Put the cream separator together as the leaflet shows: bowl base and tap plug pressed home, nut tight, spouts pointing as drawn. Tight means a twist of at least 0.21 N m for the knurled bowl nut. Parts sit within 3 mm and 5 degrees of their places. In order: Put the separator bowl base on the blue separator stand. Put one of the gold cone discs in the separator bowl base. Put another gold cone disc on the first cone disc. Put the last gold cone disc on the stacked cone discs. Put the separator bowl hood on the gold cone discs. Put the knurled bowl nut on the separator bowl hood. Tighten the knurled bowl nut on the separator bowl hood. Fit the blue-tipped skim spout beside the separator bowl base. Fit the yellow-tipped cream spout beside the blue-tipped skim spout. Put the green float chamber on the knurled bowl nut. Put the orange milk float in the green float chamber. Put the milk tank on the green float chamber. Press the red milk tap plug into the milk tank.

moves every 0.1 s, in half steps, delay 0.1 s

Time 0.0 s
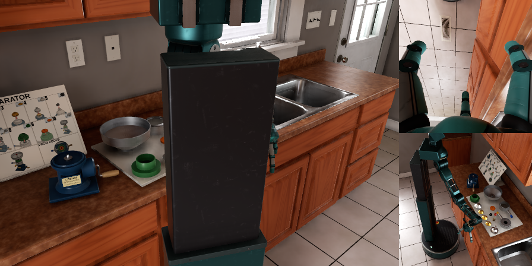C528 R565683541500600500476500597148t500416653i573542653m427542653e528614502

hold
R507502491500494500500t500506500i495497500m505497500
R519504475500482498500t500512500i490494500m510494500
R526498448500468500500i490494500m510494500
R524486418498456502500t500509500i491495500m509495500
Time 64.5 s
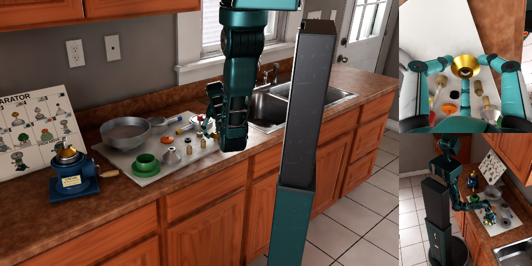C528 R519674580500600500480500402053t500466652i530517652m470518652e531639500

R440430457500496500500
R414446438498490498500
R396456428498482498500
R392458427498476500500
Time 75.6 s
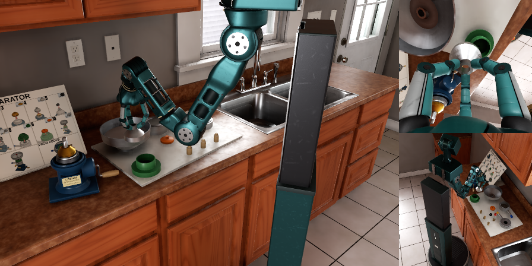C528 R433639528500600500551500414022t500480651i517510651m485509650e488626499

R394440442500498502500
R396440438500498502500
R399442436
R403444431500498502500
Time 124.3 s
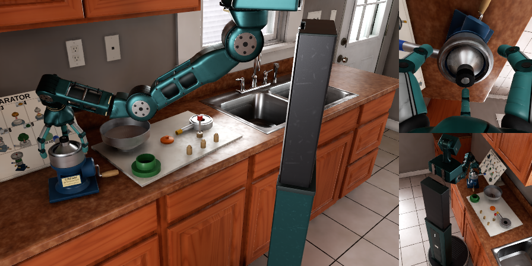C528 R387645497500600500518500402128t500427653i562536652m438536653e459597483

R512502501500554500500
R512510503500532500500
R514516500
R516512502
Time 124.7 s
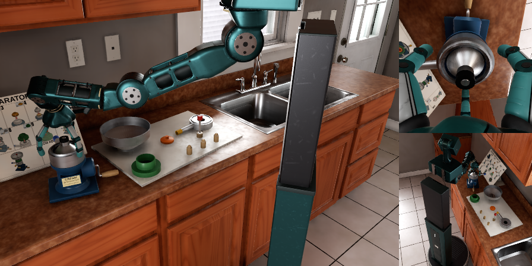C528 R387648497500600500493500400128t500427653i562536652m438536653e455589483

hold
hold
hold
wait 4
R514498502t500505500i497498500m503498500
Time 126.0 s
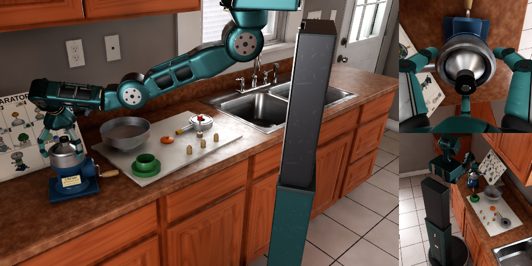C528 R387649498500600500494500400109t500438653i555532652m445532652e455590483

Rt500515500i471484497m529483497
R512496501500496500500t500530497i456475489m545474489
R510496501500480500500t500535495i453473486m548473486
R508496501500460502500t500532496i455474487m546473487
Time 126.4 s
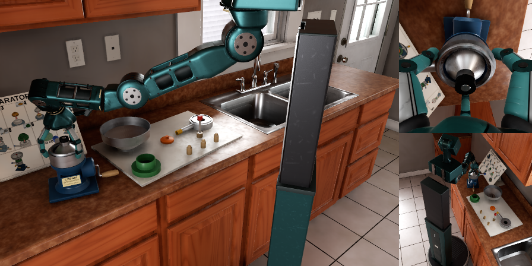C528 R387649497501600500502500400104t500439653i552530652m447530653e456591483

R508496501500446502500t500528497i459476490m541476490
R508496501500436502500t500523498i465480493m536479493
R506496501500428502500t500517500i471483496m529483496
R504500501500424502500t500512500i477486498m524486498
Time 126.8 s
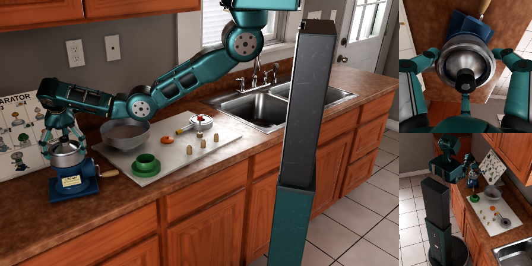C528 R387648497500600500541500409104t500439653i552530653m447530653e463603484

R504500501500422500500t500509501i481489499m520488499
R504500500500424500500t500508500i483490499m517489499
R504500501500424502500t500508500i484490499m516490499
R504502500498424502500t500510500i482489499m518489499
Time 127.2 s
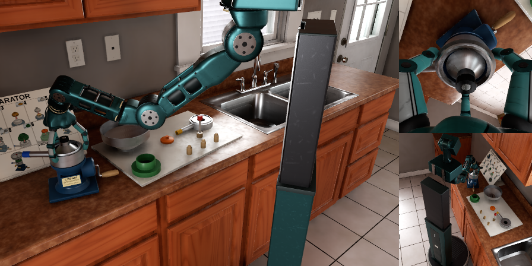C528 R387648498500600500586500450106t500438653i552530653m447531653e468610487

R504502500498430502500t500513500i478487498m522486498
R504502501500456502500t500514500i476486498m524485498
Rt500515499i475485497m525484497
Rm525484497
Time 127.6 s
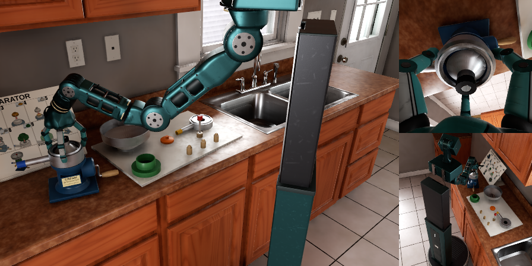C528 R387649498499600500597501474105t500439653i552530653m447531653e470612490

Rt500514500m525484498
R504500500i476485498m524485498
Rt500513500i478486498m523485498
R506498499t500512500i478487498m522486498
Ri479487498m522486498
Ri479487498m522486498
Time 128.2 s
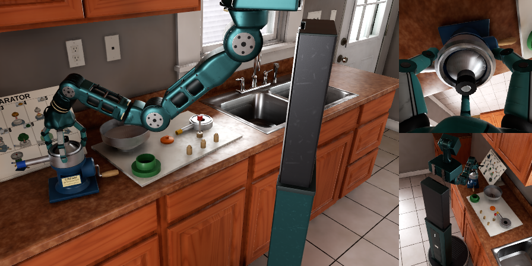C528 R387649498500600500596500474105t500438653i552530653m447531653e470612490

R506500501i479487498m521486498
R506502501i479487498m521486498
Ri479487498m521486498
Ri479487498m521486498
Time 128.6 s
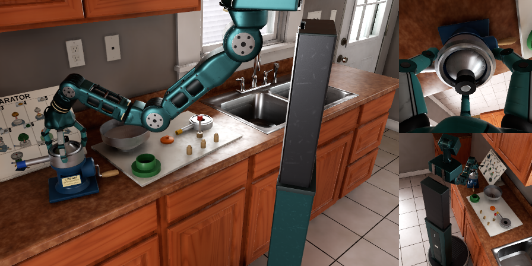C528 R387649498499600500596501474105t500438653i552530653m447531653e470612490

Ri480487498m521486498
Rt500510501i481487499m520486499
Rt500505500i491494500m510493500
Rt500500499i500500501m500500501
Rt500499500i501501500m499501500
Rt500499500i501501500m499501500
R506502499t500498501i501501500m499501500
Rt500497500i503501500m498501500
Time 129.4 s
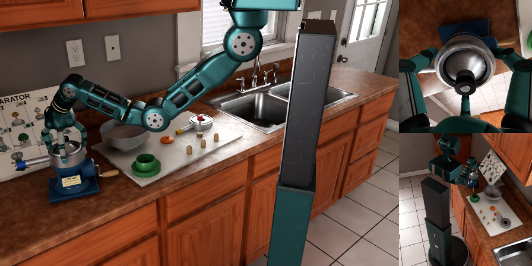C528 R388649498500600500596500474110t500436653i554531653m445532653e470612490

Rt500492500i508504500m492504500
Rt500491500i510506500m491505500
hold
R504498501t500501499i500500499m501500499
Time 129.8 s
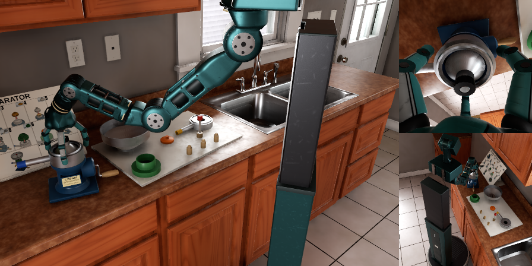C528 R388649498499600500596501474131t500426653i564537653m436537653e471613490

R507476505500502500500t500501499i499500499m501500499
R511446511500504500500
R531442540500510500500i501501500m499501500
R558458576500520500500
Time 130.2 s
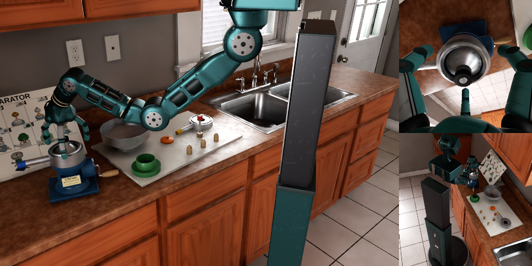C528 R390641501499600500596501470127t500428652i562536652m438536652e470612491

R576478597500526498500
R583490603498528498500
R585502602500530498500
R587510600500532500500
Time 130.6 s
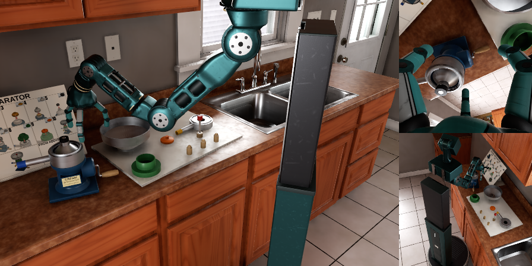C528 R405638521499600499588500452128t500428652i563536652m437536652e477618500

R588512596500532500500
R590512596500534498500
R592514593502534498500
R592514593502536498500
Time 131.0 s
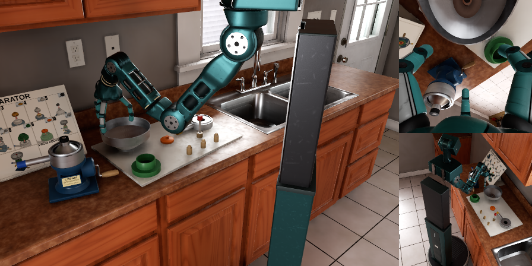C528 R423641541499600500574500433128t500428652i563536652m437536652e487623508

R594516591500536498500
R594514591500538500500
R594516591500538500500
R594514591502538500500
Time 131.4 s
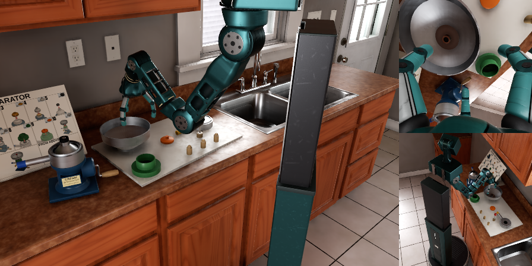C528 R443644562499600499551500414128t500428652i563536652m437536652e496627514

R592514591502538498500
R592516591502538498500
R592516591500538500500
R594516591500538500500
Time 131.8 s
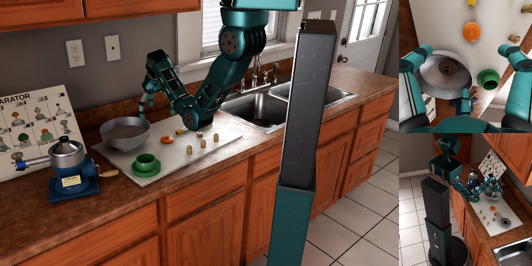C528 R462647581499600499526500403128t500428652i563536652m437536652e504627521

R594514591502538500500
R594514589502536500500
R594514589502536500500
R593516587500534498500
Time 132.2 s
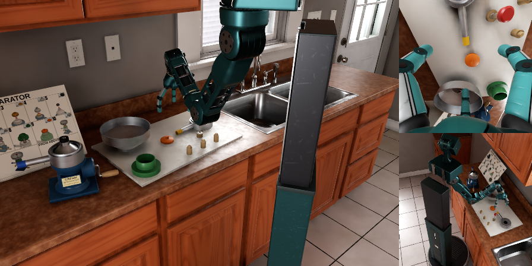C528 R478649597499600500504500400128t500428652i563536652m437536652e510625529

R591530584500532500500
R586552576502528500500
R581570567502524500500
R572576558502522500500
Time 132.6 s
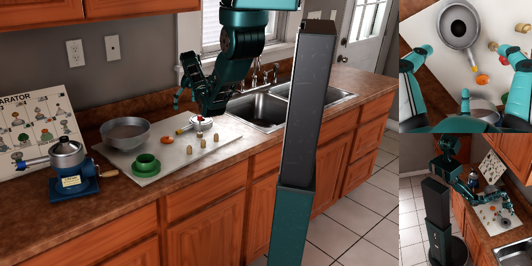C528 R495659613499600499483499401128t500428652i563536652m437536652e516622536

R554566542502516500500
R535550526502510500500
R517530510
hold
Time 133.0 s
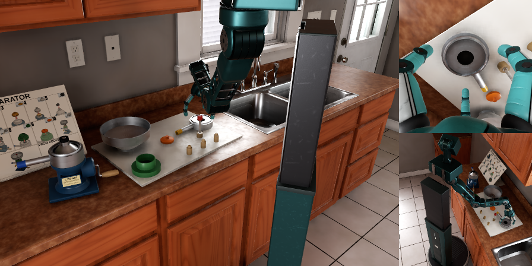C528 R503669620499600499475499403128t500428652i563536652m437536652e519621539

hold
hold
hold
hold
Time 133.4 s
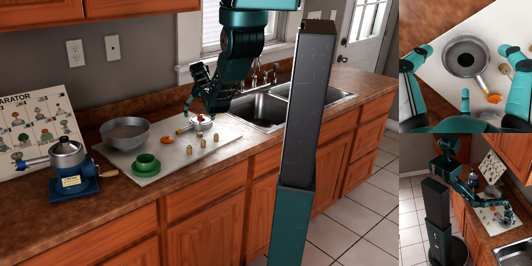C528 R503669620499600500475500403128t500428652i563536652m437536652e519621539

R502514500
R502526500
R502536498
R502536498
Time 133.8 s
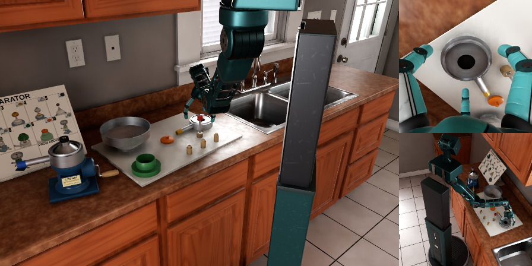C528 R503673620500600500475500403128t500428652i563536652m437536652e519621539

R502530498
R502518498
R502508498
R504504498
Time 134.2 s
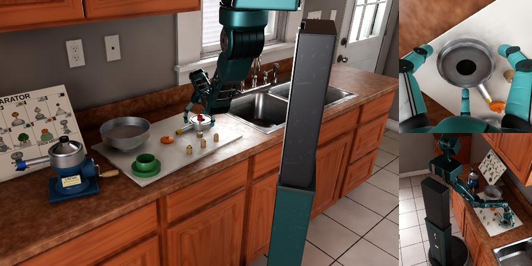C528 R503678620499600500475500403128t500428652i563536652m437536652e519622538

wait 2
Rt500504500i497498500m503498500
R502502500t500510500i492496500m508496500
Rt500513500i489494500m511494500
Rt500503501i495497501m505497501
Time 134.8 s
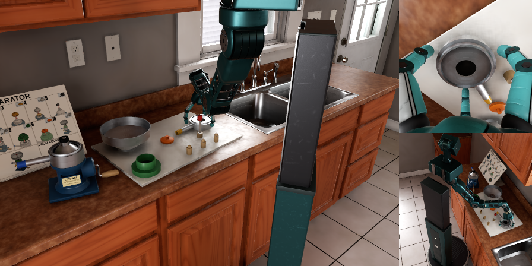C528 R503678620499600500475500403117t500434652i558534652m442534652e519622538

Rt500513501i481489501m519489501
Rt500526499i465480496m535480496
Rt500536494i453473488m546473488
Rt500535494
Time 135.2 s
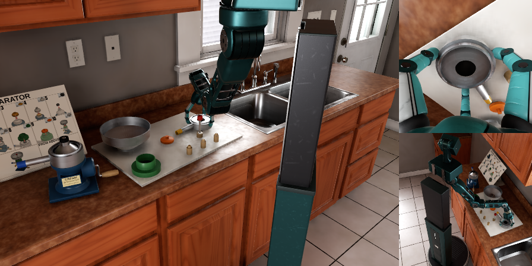C528 R503678620499600500475500403105t500440653i553530653m447530653e519622538

hold
Rt500532495i456475489m544475489
R504502498t500528497i461478492m539478492
R503502496t500524498i467481495m533481495
Rt500520498i471483496m529483496
Rt500518499i473485497m526485497
Rt500517500i475486498m525486498
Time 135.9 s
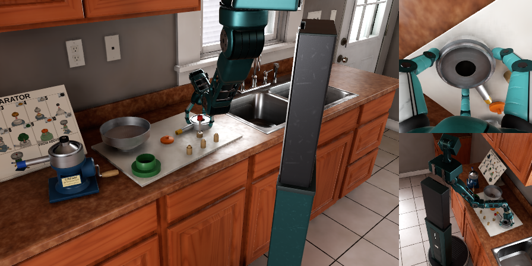C528 R503678620500600500475500403105t500439653i553530653m447530653e519622538

Rt500516499i476487498m523487498
R502496498i477487498
R502484498t500517499i475486498m525486498
R489460491500494500500t500519499i473485497m527485497
R467438480500484500500t500520499i472484497m528484497
R441426463500472500500i471484497m529484497
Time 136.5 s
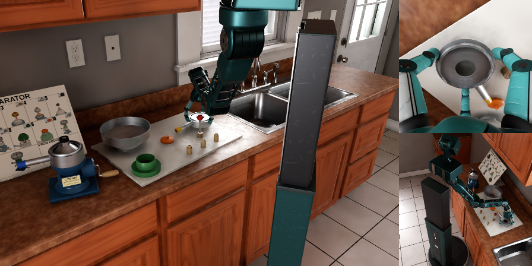C528 R500671618500600500480500402105t500439653i553530653m447530653e518623537

R421426447500462500500i471484497
R410430437500458500500i471484497
R403434431500462500500i471484497
R402442427498468500500
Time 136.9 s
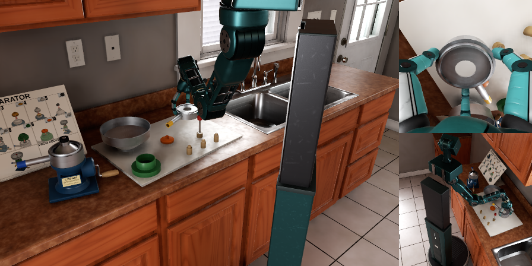C528 R479655604500600501509501400105t500439653i553530653m447530653e512624532

R402450423498470500500
R401456419498470500500
R399462416498470500500
R401468413498470500500
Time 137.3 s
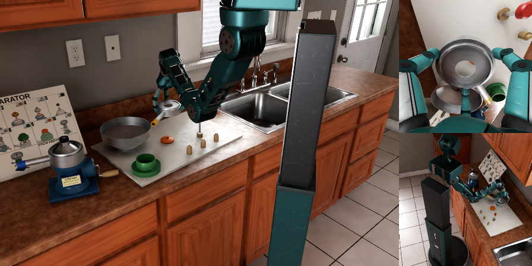C528 R459646587501600501530501405105t500439653i553530653m447530653e503624527

R402470411498470502500
R406470409498468502500
R408470409498468500500
R410468406498468500500
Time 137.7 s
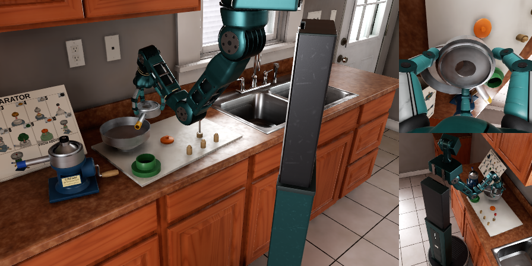C528 R441641571500600501548500412105t500439653i553530653m447530653e493622521

R412468404498470500500i471485497
R413470402498470502500
R415470400500470502500
R419470397500472500500
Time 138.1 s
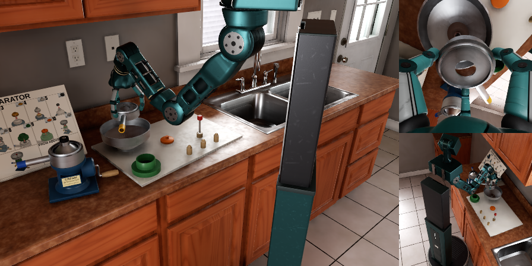C528 R423634551500600501566500425105t500439653i553530653m447530653e483618513

R421470397498478500500
R423472395498486500500
R426472392i471485497
R430472390500498502500i471485497
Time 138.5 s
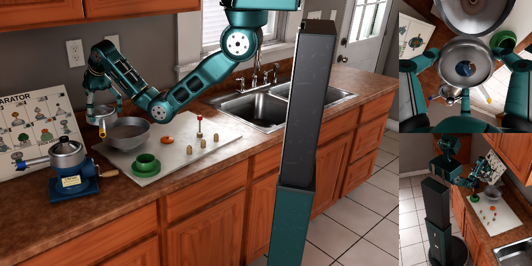C528 R406629530501600500574500433105t500439653i553530653m447530653e472612503

R432474387500496502500i471485497
R436482387500492502500i471485497
R440490390498488502500i471485497
R454502407498486500500i471485497
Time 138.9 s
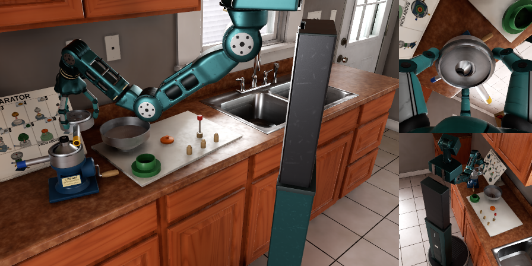C528 R392625506500600500577500436105t500439653i553530653m447530653e463604491

R470512433500486500500i471485497
R485514464500490502500i471485497
R499508488i471485497
Ri471485497
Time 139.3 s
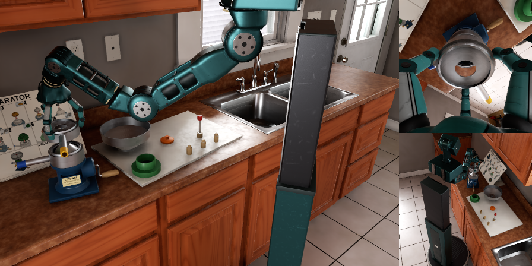C528 R387627497500600501581500442105t500439653i553530653m447530653e462602486

Ri471485497
Ri471485497
Ri471485497
Ri471485497
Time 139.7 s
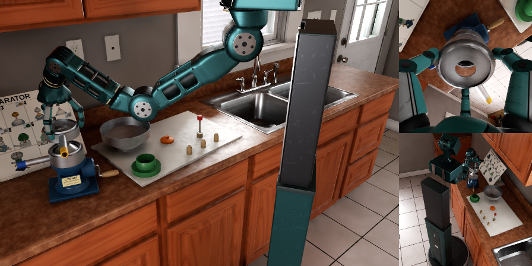C528 R387627497500600500581500442105t500439653i553530653m447530653e462602486

R506500501i471485497
Ri471485497
Ri471485497
R506498501i471485497
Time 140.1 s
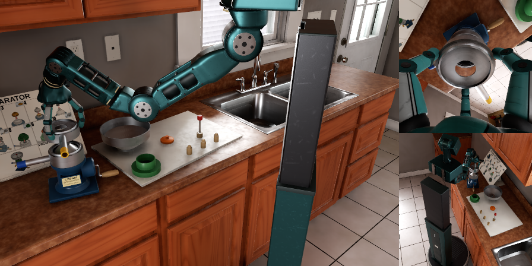C528 R387627497500600500581500442105t500439653i553530653m447530653e462602486

Ri471485497
Ri471485497
R506506501i471485497
R506512503i471485497
R506520503i471485497
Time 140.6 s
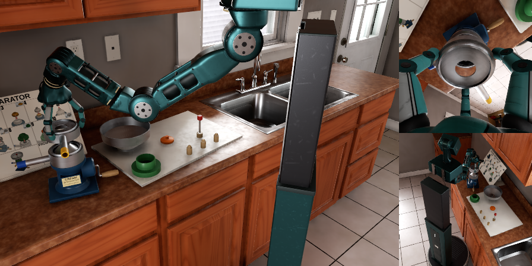C528 R387629498500600500581500442105t500439653i553530653m447530653e463603487

R506526501i471485497
R506536499i471485497
R506542499i471486497
R504538500i471486496m528484496
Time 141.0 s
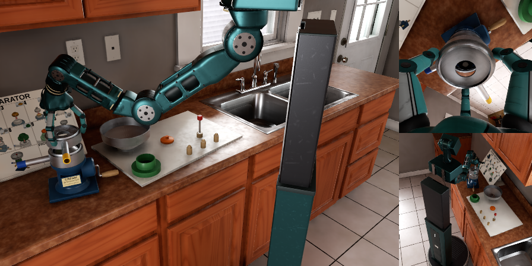C528 R387635498500600500581500442105t500439653i553530653m447530653e465606487

R504530500i471486496
R506520501i471486497
R506514501i471486497
Ri472486497
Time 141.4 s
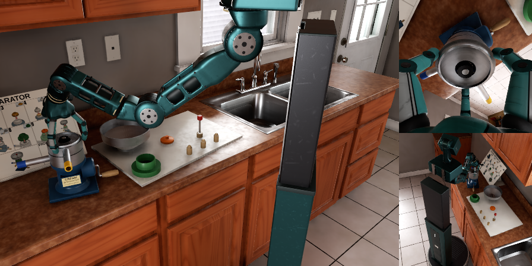C528 R387640498500600500581500442105t500439653i553530653m447530653e466608487

Ri472486497m528485497
Ri472486497
Ri472486497m527485497
Rt500515500i479490499m521488499
R504502500t500505500i493496500m507496500
Rt500499500i501500500m499500500
Rt500499500m499501500
Rt500498500i501501500m499501500
Rt500498500i502501500m498501500
Rt500493500i505503500m495503500
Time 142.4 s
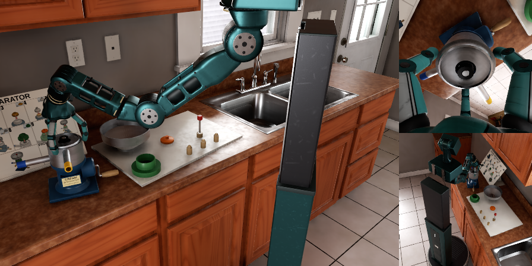C528 R387641498500600500581500442110t500437653i555532653m445532653e466608487

Rt500488500i511506500m490506500
R506500501
Ri506503499
Rm498501499
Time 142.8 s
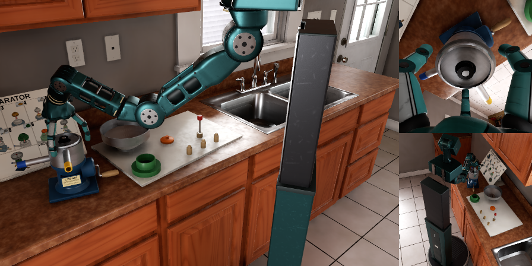C528 R388641498500600500581500442133t500425653i565538653m435537653e466608487

R506490501t500512499i497498499m503498499
R510464503t500516500i493496500m508495500
R528444513t500512500i490494500m510494500
R562448533t500505500i489494500m510494500
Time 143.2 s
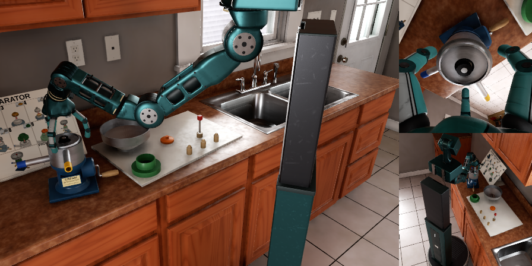C528 R391633499499600500581501442112t500439653i557533652m443533653e466607487

R594472547i490494500m510494500
R611498553t500502500i490494500m510494500
R613522551500502498500t500504500i495497500m504498500
R609546547t500507500i496497500m504498500
